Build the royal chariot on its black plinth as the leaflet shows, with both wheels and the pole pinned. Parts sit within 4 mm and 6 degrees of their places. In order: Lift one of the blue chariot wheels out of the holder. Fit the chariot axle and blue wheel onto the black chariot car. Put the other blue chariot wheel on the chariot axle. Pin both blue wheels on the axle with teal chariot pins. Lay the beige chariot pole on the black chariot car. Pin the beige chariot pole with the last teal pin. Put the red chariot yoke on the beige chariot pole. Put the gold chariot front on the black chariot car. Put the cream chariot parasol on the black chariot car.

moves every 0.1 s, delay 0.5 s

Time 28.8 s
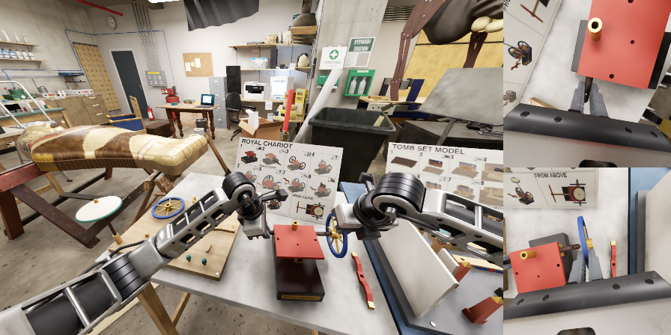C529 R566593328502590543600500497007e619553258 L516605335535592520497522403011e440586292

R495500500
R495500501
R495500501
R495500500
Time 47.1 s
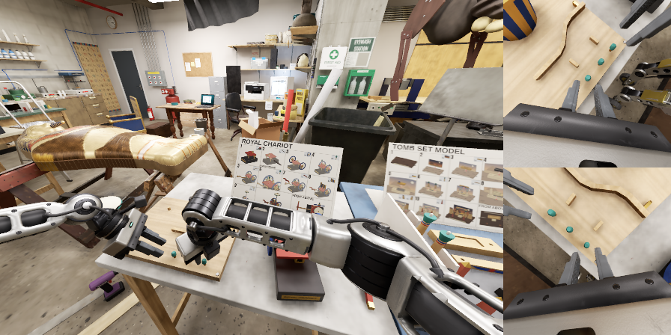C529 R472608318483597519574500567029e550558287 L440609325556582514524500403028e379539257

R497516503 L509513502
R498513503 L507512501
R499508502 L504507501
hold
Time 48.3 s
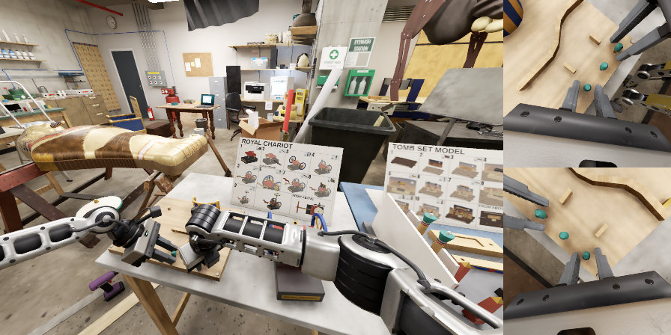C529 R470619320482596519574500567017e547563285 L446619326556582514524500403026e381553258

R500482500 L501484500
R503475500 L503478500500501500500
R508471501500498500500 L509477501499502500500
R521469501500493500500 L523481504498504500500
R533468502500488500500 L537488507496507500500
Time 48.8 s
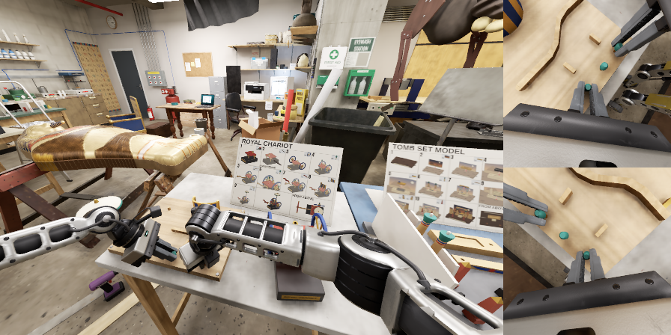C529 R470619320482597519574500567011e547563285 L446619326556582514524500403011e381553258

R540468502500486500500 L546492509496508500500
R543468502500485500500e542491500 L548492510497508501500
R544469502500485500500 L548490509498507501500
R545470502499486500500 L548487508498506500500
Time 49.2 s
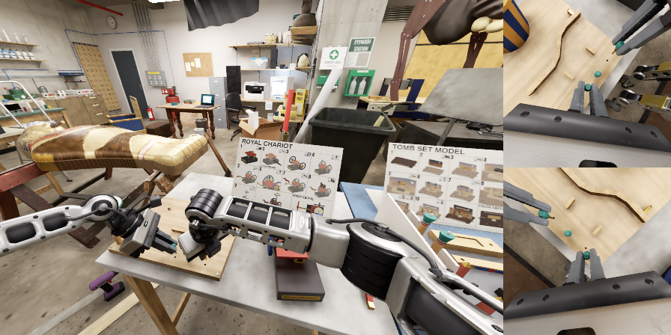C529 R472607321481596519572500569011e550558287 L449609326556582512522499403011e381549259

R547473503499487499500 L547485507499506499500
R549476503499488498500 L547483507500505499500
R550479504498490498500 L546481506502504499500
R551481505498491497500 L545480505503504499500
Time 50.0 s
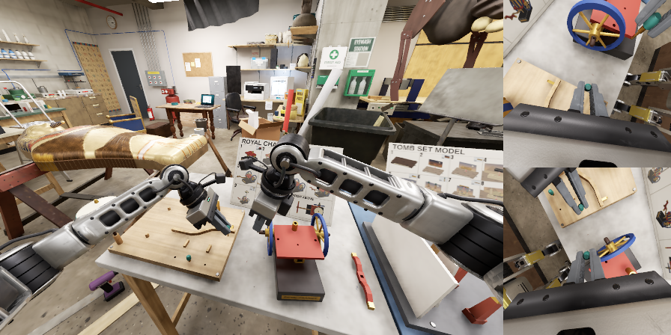C529 R511582323476597510540500592011e584548286 L489598334556582495502493400011e407572286

R551498511500489500500 L510505500500500499500
R548508515501488503500 L503502500
R539520515502488504500
R528528512502490504500
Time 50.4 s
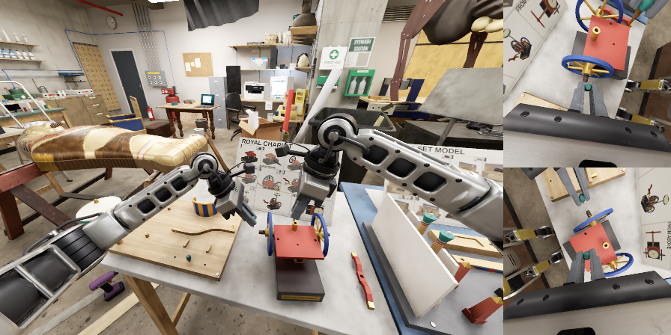C529 R534574325479598504527502596011e597544281 L507592335556583497497498400011e421571296

R515532507501494502500
R506533503501498501500
R501529501501499500500
R500522500
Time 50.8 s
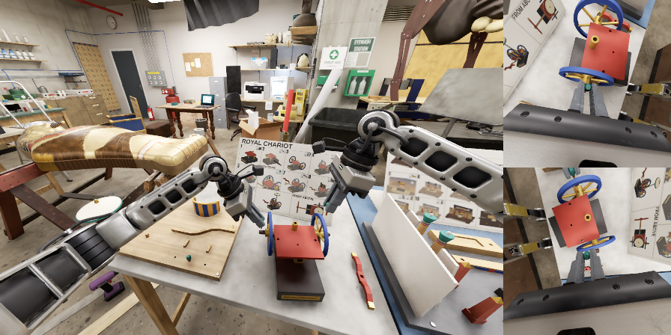C529 R555575331477597500511503599011e606543275 L512593335557582497497498400011e425572297

R499512500
hold
hold
hold
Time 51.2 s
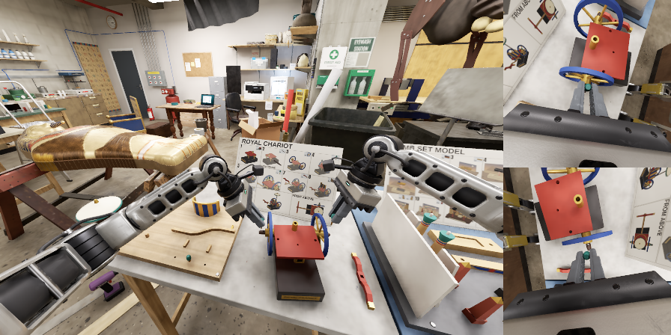C529 R561589333474596500503501600011e609549271 L512593335557582497497498400011e425572297

R499501500 L501501500
R497502501 L503502500
R496503501 L504503500
R496503500499500501500 L504504500
R496503500 L503504500
R497504500 L502505500
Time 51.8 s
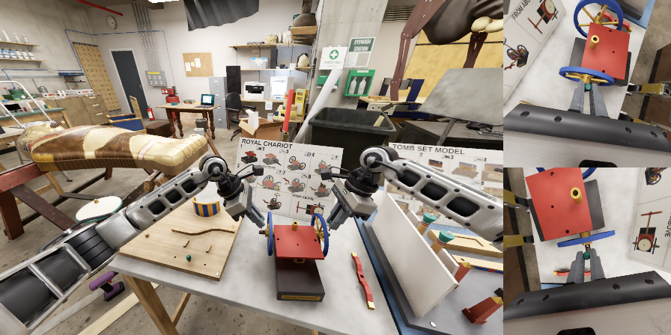C529 R561594333474597500503501600011e609551271 L512593335557582497497498400011e425572297

R499505500 L501505500
R500505500 L500505499
R500505500 L500506499
R500505500 L500506500
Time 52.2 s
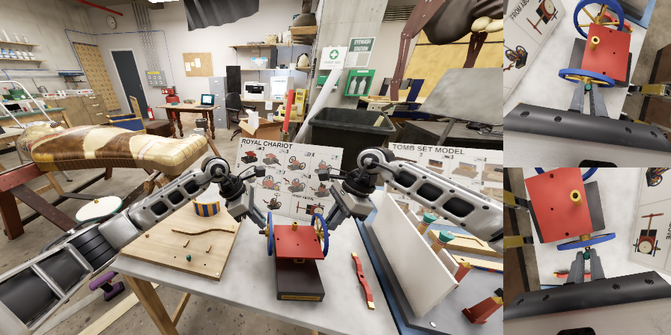C529 R559595334473596499503501600011e608552271 L513595335557582497497498400011e426573297

R500505500 L500506500
R500505500 L500505500
R500505500 L500504500
R500505500
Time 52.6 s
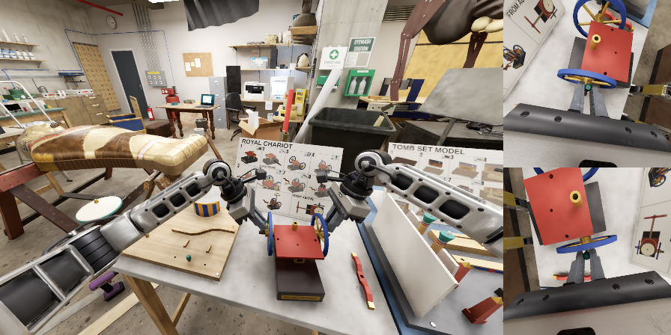C529 R559596334473596499503502600011e608553271 L513597335557582497497498400011e426574297

R500504500
hold
hold
R500500500500500500513 L500500500500500500513
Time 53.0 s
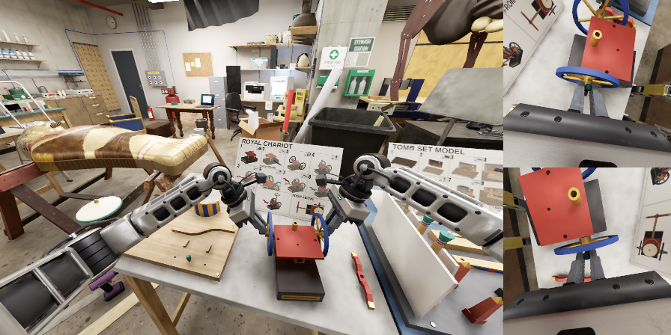C529 R559599334473596499503502600011e608554271 L513599335557582496497498400011e426575296

hold
hold
hold
R500499500 L499499500
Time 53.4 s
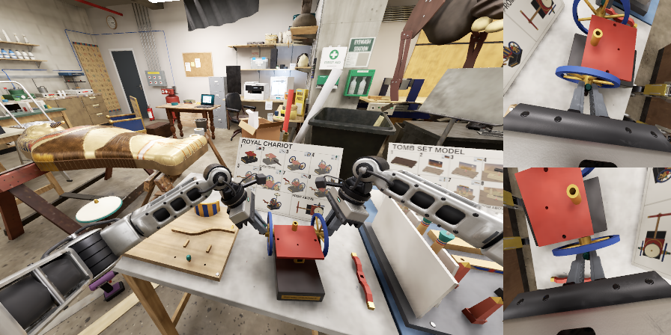C529 R559600334473596499503502600011e607554271 L513600335557582497497498400011e426575296

R500492500 L495493501
R500482500 L491487501500500500504
R500473500500501501500 L485480501
R503469499500502501500 L480479502500499502500
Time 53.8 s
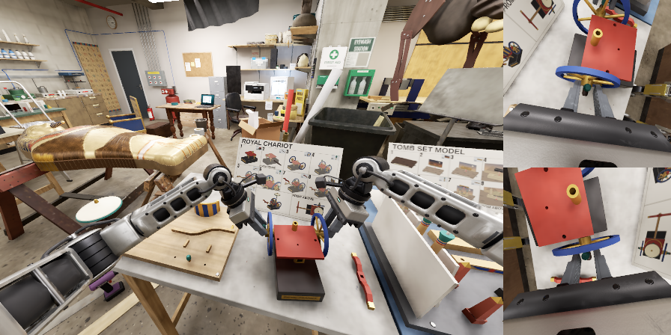C529 R559600334473596499503502600024e607554271 L513600335557582497497498400024e426575296

R510468496502506503500 L474490508499496506500
R517470493503511505500 L469505513498494510500
R523473491503515506500 L467516515498492513500
R524475491503516507500 L467519515498491514500
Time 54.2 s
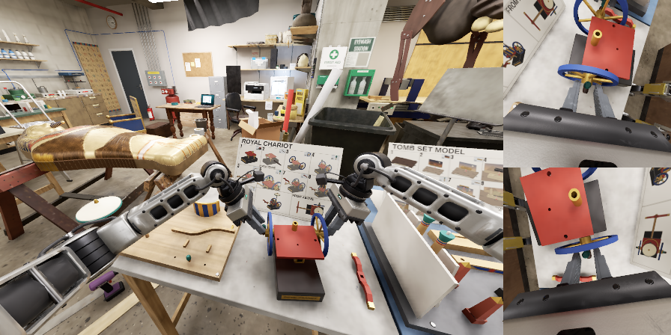C529 R559596334473596499503502600024e608553271 L511597335557582497497498400028e425574296

R524476491503516508500 L466520514498490515500
R525476491504516507500 L465518512498490515500
R525476491504516507500 L464517511498490515500
R525476490503516507500 L464515511498491515500
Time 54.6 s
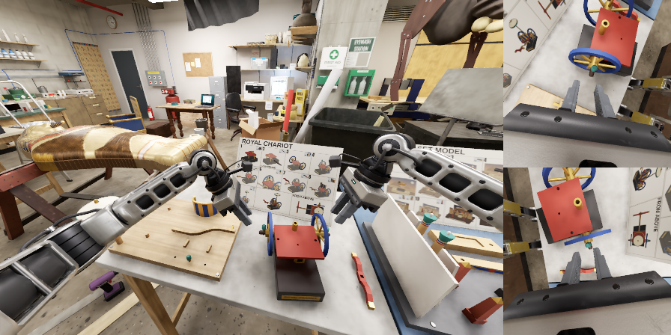C529 R563583332469595504512499599024e613548268 L500593338550587498502497400028e420569297

R525476491503516507500 L464514510498491514500e498498500
R526476491504516508500 L465512509499491514500
R526476491504516508500 L470510506499492512500
R525476491503516507500 L478506504499494509500
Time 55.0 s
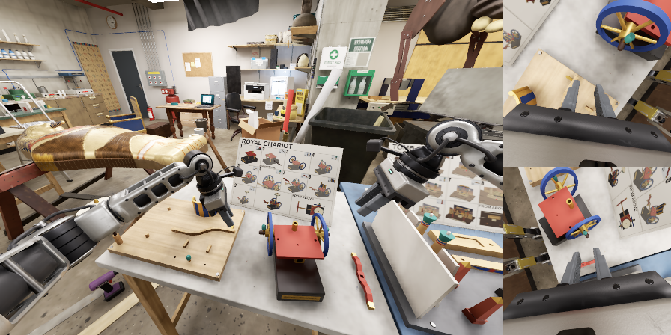C529 R574572328462591518536497593024e622546256 L485601344530595501518496402028e417566297

R521480493503513506500 L488503503499497505500
R516485495502510504500 L496501501500499502500
R509493497501506502500
R503497499
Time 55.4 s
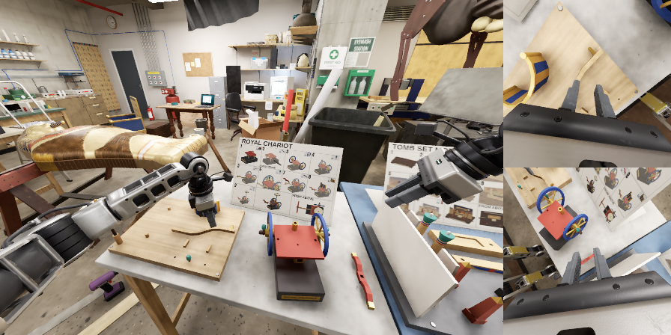C529 R585561324458585533558497581024e629543243 L470607348509600501532498405028e415565297

hold
hold
L501508500
L501517500
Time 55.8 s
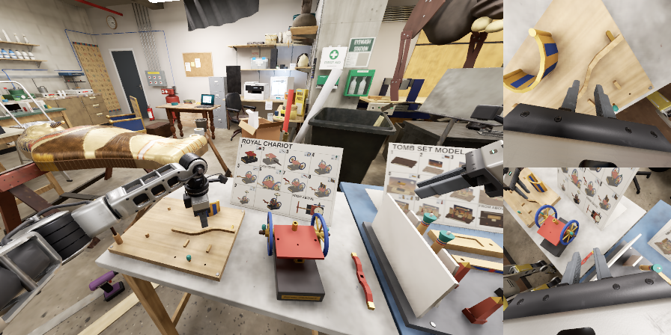C529 R594553321459579545574500567024e632541233 L463609350500600500538500407028e415564297

L500520500
L500518500
L500516500
L500513500
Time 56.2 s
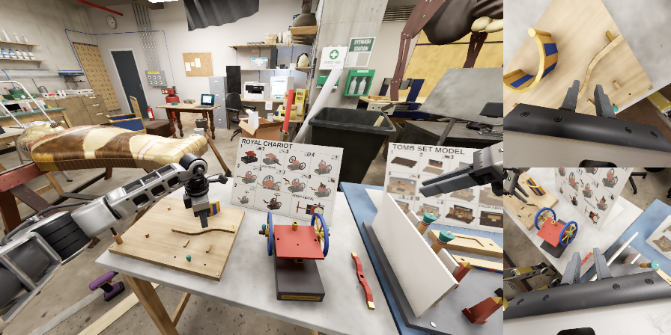C529 R595552321459579546575500566024e633541232 L463609350500600500538500407028e415564297

L500508500
hold
hold
L500500500500500500472
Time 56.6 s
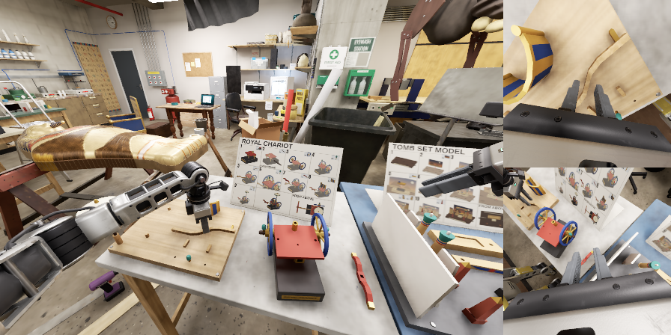C529 R595552321459579546575500566024e633541232 L464617350500600500538500407028e415566296

hold
hold
hold
hold
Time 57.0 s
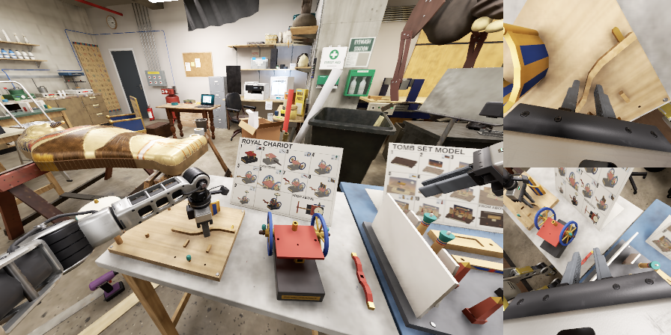C529 R595552321459579546575500566024e632541232 L464620350500600500538500407028e416568295

hold
L500490500
L501480500
L507473499503501497500
L514470497506503494500
L522469494509504491500
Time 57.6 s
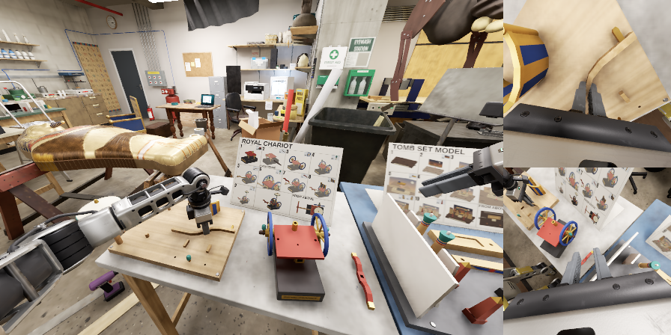C529 R595552321459579546575500566024e632541232 L464620350500600500538500407007e416568295

L528470492511505488500
L530472492512505486500
L530472492512505486500
L530472492512506487500
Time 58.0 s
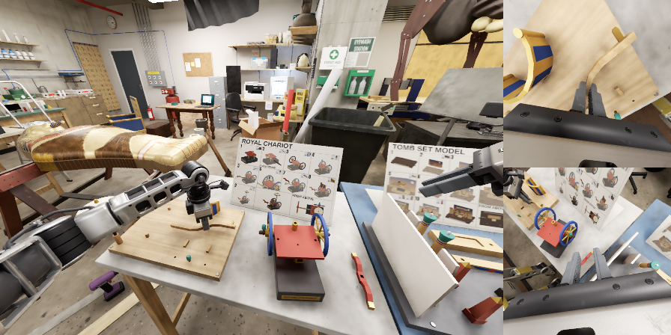C529 R595552321459579546575500566024e632541232 L465613349502600502537501407007e415565296

L530473491513506487500
L530474489512506487500
L530475488512507487500
L530477487512508487500e500509495
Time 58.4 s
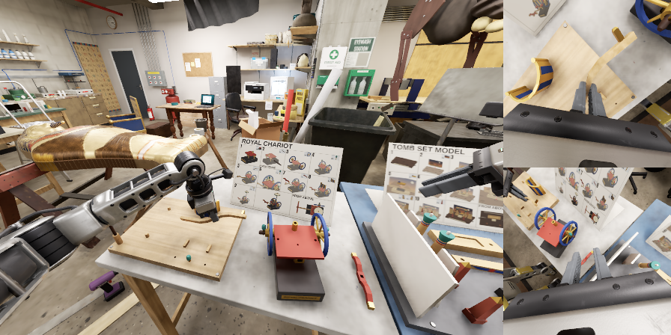C529 R595552321459579546575500566024e632541232 L476600347519597518532511406007e410564294

L530479485512509488500
L529482483511510489500
L528483482511510489500
L528485481511511489500
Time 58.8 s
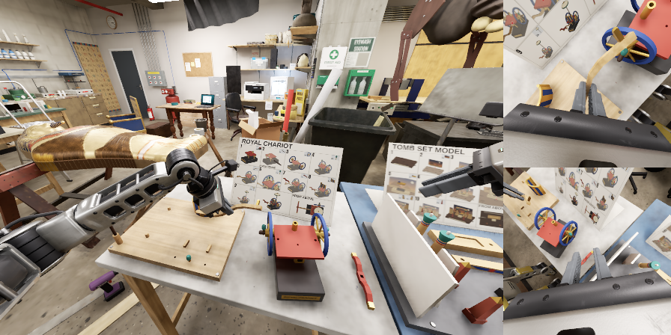C529 R595552321459579546575500566024e632541232 L489588342539586532526523406007e408565292

L528487480511512489500
L528489479511512490500
L527491478511512490500
L526492477511512490500
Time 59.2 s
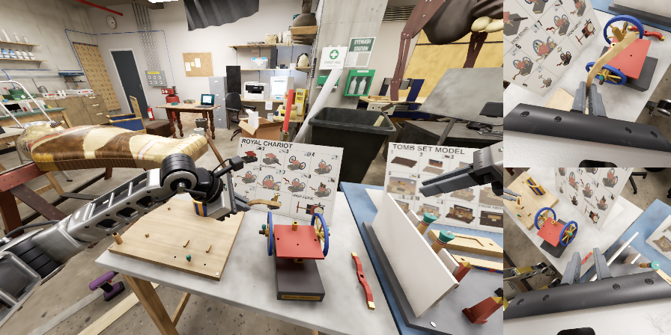C529 R595552321459579546575500566024e632541232 L502578336558571540519536409007e409569290

L525493475511512490500
L523496473511513490500
L521500470510513490500
L517505467510512490500
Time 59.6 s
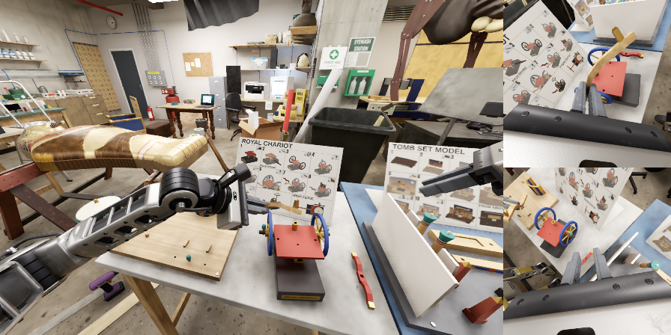C529 R595552321459579546575500566024e632541232 L515572327575553539511549413007e410573288

L514510464510512490500
L510518460509513491500
L506524457508513491500
L502528455508512491500
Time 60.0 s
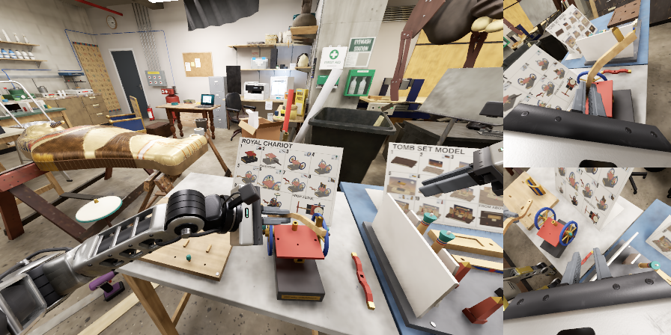C529 R595552321459579546575500566024e632541232 L526570317588535531503562422007e412579285

L500531455507511491500
L501533461506510492500
L503533472505509494500
L505530486503506497500
